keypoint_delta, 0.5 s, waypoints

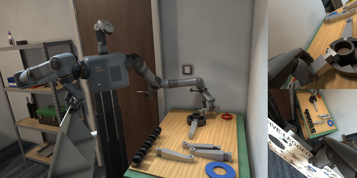R -331 310 828, -49 87 -8, 85 50 15, 0, tips 17 40 123, 24 53 125, 6 53 124, -14 43 56. L 525 631 1409, 3 100 1, -45 1 89, 30, tips 16 -23 123, 26 -70 124, 6 -69 124, -13 -42 57. Base. Camera 1545, -3 28 96, 99 10 0

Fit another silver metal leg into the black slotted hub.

R501499500500500500499500500t509541475i498473485m500486493r500500500 L499532499509501489495501515t503474492i499514496m500514495r500500500 B500500500
